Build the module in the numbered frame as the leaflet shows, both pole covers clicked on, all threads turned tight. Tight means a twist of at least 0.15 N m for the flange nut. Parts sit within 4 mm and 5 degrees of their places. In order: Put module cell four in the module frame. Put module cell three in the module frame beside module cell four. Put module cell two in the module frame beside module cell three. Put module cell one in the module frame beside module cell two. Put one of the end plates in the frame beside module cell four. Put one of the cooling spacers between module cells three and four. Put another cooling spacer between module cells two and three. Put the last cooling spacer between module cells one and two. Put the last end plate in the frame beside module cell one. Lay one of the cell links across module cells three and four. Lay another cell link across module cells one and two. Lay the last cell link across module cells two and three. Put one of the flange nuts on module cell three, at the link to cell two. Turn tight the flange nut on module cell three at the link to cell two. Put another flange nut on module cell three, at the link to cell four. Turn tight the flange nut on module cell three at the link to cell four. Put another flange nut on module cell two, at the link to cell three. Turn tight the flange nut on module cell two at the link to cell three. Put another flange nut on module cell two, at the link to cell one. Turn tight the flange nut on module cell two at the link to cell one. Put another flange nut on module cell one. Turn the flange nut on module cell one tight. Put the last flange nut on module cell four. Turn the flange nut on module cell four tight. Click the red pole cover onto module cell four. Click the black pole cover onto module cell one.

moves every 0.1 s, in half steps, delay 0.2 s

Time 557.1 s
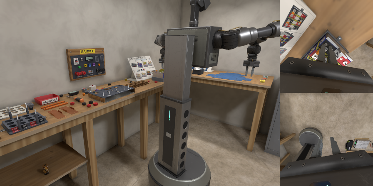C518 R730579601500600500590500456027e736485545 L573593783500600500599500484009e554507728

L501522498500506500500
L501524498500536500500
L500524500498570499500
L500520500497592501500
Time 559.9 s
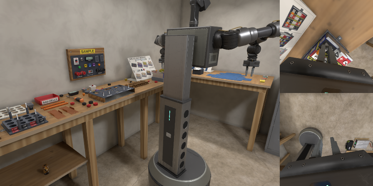C518 R730579601500600500590500456027e736485545 L573593783500600500598500482009e553507728

L500506500
L500516500
L500522500500520500500
L500524500500552500500
L500522500497580501500
L500520500497592501500
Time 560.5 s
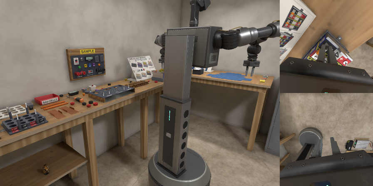C518 R730579600500600500590500456027e736485545 L573594783500600501595500470010e554507728

L499514502498578499500
L501506503498546499500
L500502500
L502500501500504500500
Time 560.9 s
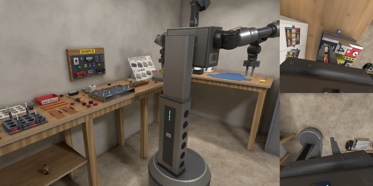C518 R730579600500600500590500456027e736486545 L573594783500600500573500431010e554505728

L502500501
hold
hold
L502500501500500500510
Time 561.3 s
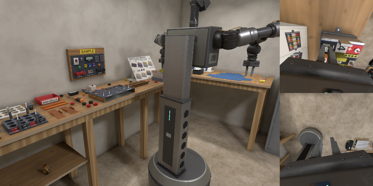C518 R730579601500600500590500456027e736485545 L573594783500600500570500428010e553505728

L502500501500500500504
hold
hold
hold
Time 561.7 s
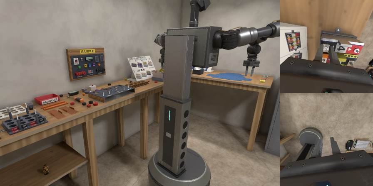C518 R730579601500600500590500456027e736485545 L573594783500600500570500428014e554505728

hold
hold
L500480500
L499460497500500500507
L497438481500502500500e460452499
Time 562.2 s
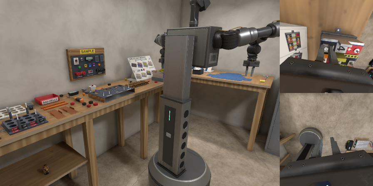C518 R730579601500600500590500456027e736485545 L573592783500600500570500428014e554505728

L492432460500506500519
L488446439500508500500
L484470427500510500508
L481484441500512500500
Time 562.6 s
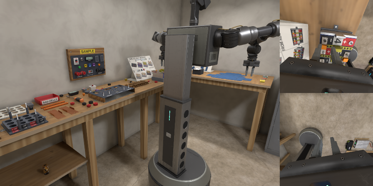C518 R730579600500600500590500456027e736485545 L572581777500600500568500426033e542496726

L482488465498512499500
L488494487
hold
hold
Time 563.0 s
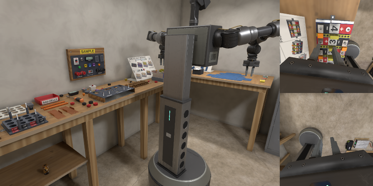C518 R730579601500600500590500456027e736485545 L569579769500600500563500422039e531495724

hold
hold
B498500503
B493500511
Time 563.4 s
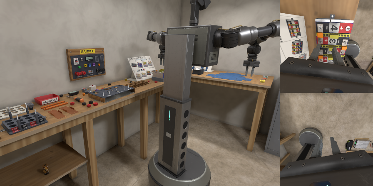C518 R730579601500600500590500456027e736485545 L569579768500600500563500422039e532495724

B486500523
R496498500 L493498497 B478499537
B471499549
B465498558
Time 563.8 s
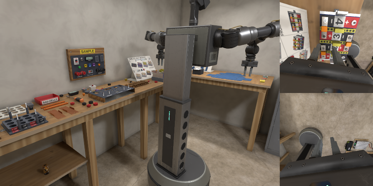C518 R723579607499600500593501463027e734485550 L549579762500600500568500427039e519495717

L494500498 B460498566
R498498499 B456497573
L499498497 B453497577
B451496581
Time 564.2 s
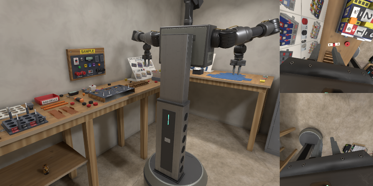C518 R701579621500600500598500481027e725485567 L501579739500600500581500442039e483495690

L497498497 B451496581
B452496579
B453497575
R504502500 B456497571
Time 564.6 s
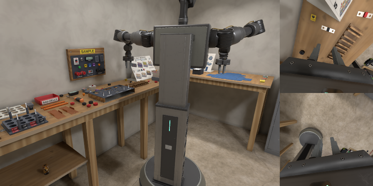C518 R673578630500600500600500505027e708485584 L451579699501600500592499462039e444495647

B461497564
L504498500 B467498555
L503500503 B473498542
R505504504 L506500507 B480499531
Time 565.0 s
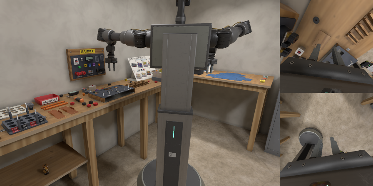C518 R651578633500600500598500522027e693485594 L420579661501600500598499479039e421495607

B488499520
R506504500 L507500505
L506500507
R504502501
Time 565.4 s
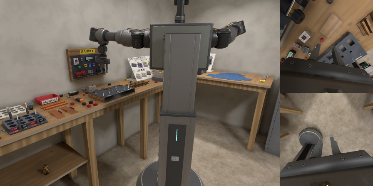C518 R646579633500600500596500527027e687485597 L414579650500600500599500483039e416495592

hold
hold
hold
hold
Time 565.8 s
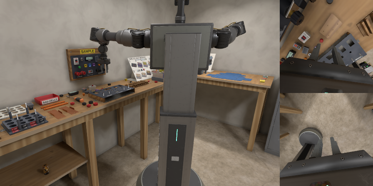C518 R646579633500600500596500527027e688485597 L414579651500600500599500483039e416495593

hold
hold
hold
hold
